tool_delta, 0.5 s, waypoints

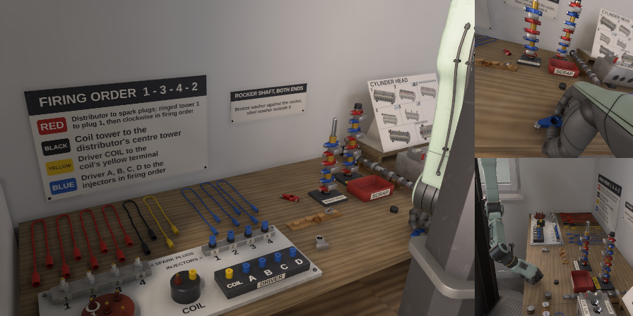R 566 700 996, -34 94 -4, -11 0 99, 15, tips 22 32 128, 23 80 130, 8 53 89, -13 48 79. Base. Camera 1501, 1 41 91, 100 -2 0

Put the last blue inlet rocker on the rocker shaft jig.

R499500503499499501492t500505500i501491500m500500500r500500499 B500500500
